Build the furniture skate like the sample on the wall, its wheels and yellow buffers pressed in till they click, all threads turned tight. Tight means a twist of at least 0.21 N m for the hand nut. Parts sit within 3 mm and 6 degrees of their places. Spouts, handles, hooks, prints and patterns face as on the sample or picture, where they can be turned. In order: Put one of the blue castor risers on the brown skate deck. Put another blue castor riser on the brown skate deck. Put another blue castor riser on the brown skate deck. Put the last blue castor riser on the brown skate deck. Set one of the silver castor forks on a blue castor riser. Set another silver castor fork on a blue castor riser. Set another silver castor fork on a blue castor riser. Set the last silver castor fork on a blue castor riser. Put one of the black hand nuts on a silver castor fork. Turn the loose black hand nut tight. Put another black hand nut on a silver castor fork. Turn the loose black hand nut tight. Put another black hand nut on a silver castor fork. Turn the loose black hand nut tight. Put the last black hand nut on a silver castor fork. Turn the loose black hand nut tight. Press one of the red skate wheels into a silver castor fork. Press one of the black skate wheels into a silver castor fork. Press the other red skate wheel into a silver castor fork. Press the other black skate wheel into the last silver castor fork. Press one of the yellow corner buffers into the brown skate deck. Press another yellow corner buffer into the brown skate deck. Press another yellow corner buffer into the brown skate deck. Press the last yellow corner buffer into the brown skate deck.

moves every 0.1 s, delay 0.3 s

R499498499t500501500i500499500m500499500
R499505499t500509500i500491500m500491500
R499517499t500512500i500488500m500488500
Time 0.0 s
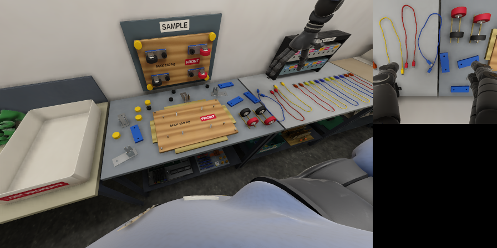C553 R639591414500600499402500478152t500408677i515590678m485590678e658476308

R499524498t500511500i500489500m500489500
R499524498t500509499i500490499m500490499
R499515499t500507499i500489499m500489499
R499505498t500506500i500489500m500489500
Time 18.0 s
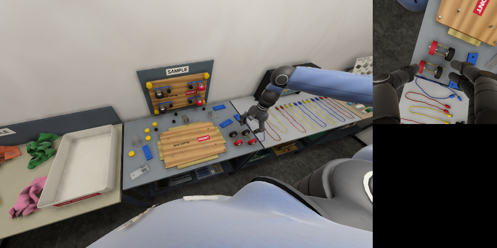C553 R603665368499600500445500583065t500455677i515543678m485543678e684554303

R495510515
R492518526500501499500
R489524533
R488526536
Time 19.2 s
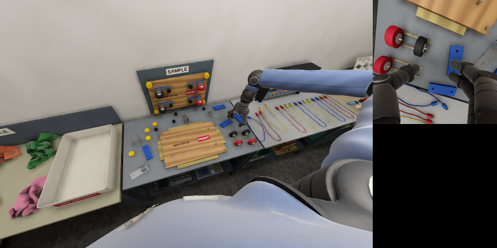C553 R594687399500600499446501584065t500455677i515543678m485543678e666559332

R494517515
R497510507e492506507
R499503502e496500504
Re498500502
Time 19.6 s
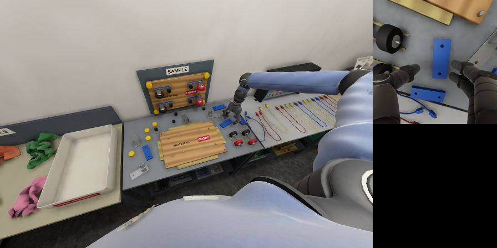C553 R590700413500600499445501584065t500455677i515543678m485543678e656565342

hold
hold
R494507498t500501500i500499500m500499500
R490515498501499500500t500511498i500492499m500492499
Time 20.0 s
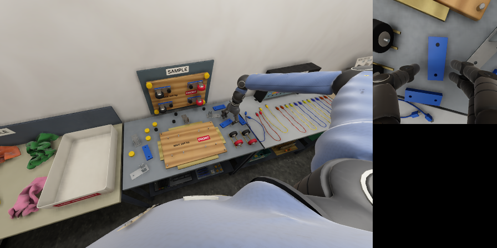C553 R590703415500600500446501584065t500455677i515543678m485543678e654566344

R492518498t500503500i500497500m500497500
R497515498t500511498i500491499m500491499
R499508498t500499501i500500501m500500501
R499502498
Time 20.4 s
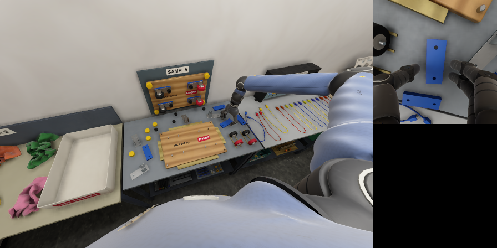C553 R588707415500600500445500584061t500457676i515541678m485541678e653568346

Rt500496501
Rt500497501
Rt500503501i500496500m500496500
Rt500511500i500488500m500488500
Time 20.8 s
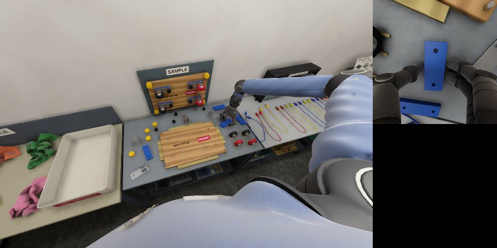C553 R587711415500600501445499583051t500463676i515537678m485536678e652570346

Rt500512500
R499502499t500504499i500498499m500498499
Rt500509497i500495498m500495498
Rt500514495i500491497m500491497
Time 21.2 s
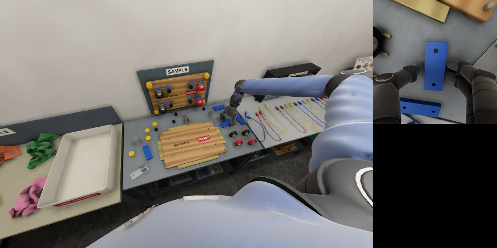C553 R587711415500600500445500583048t500463677i515534678m485534678e652570346

Rt500515495m500489497
Rt500515496i500489497
R500499498i500490498
R499492497
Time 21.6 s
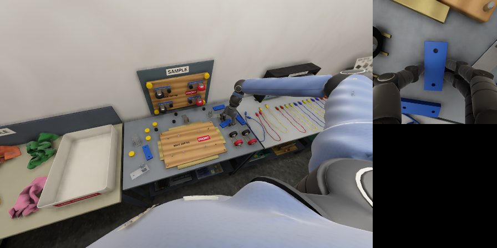C553 R587711415500600500445500583041t500467676i515531677m485531678e651570347

R497482494500501500500
R491474487500502500500
R485473479500503500500
R477476469500504500500e506493495
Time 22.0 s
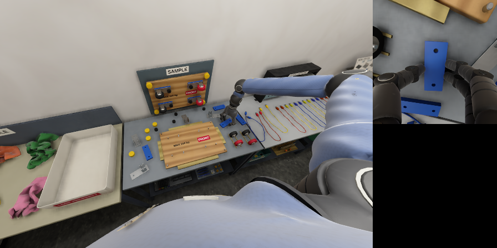C553 R587709414500600500445500584041t500468676i515531678m485531678e652570346

R471481461500506500500e504494497
R468487457500506500500e502500498
R467491455500506500500e499504500
R467494454500507500500e497505502
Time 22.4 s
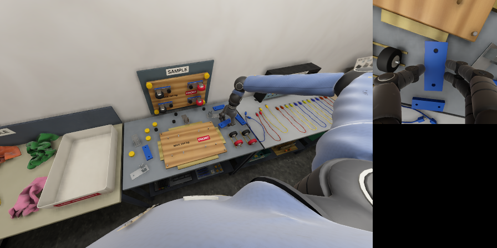C553 R579699404500600501450499586041t500468676i515531678m485531678e655566343

R467495454499507501500e495504504
R467496454499507501500
R467497454500507500500
R468499456500506500500
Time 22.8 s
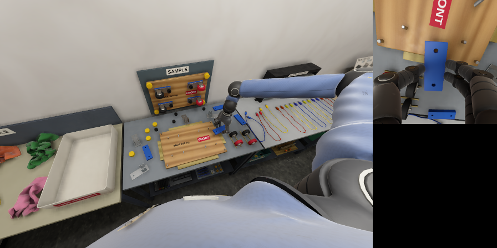C553 R566696385500600502459498591041t500468676i515531678m485531678e656566343

R470501460500506501500
R477504469499505500500e488509510
R486506480499504500500e491506507
R493504491
